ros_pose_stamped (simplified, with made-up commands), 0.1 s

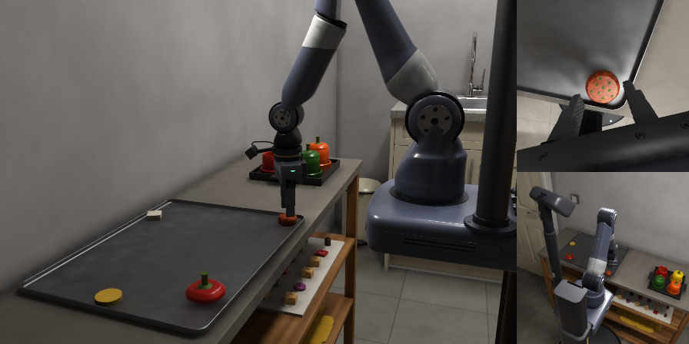R 375 33 46, 0 0 -100, 50 -86 0, 53. Base. Camera -5 1082 461, 38 -88 -28, -92 -39 -3
pose: {position: {x: 0.3753, y: 0.0329, z: 0.0456}, orientation: {x: -0.965, y: -0.261, z: 0.001, w: 0.002}}
gripper: {position: 0.0533}
base: {forward: 0.0000, left: 0.0000, turn_left: 0.000}

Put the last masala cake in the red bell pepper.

pose: {position: {x: 0.3757, y: 0.0334, z: 0.0413}, orientation: {x: -0.965, y: -0.262, z: 0.001, w: 0.002}}
base: {forward: 0.0000, left: 0.0001, turn_left: 0.000}
